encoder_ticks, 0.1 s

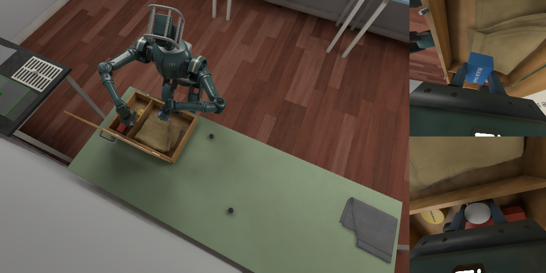R joints 98 22 -108 79 -79 77 -34, 525 -97 847, -1 0 -100, 100 -1 -1, 47. L joints 90 52 -74 110 108 -84 -30, 421 136 979, 0 -41 -91, 100 0 0, 44. Torso joints 309. Base. Camera 935 708 2235, -36 -19 -91, -43 90 -1
3168,2295,814,2952,1150,2920,1656,47,3074,2637,1202,3304,3278,1095,1711,44,309,0,0,2048

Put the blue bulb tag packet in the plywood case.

3164,2294,812,2951,1147,2916,1657,45,3075,2637,1202,3304,3278,1095,1711,42,309,0,0,2048
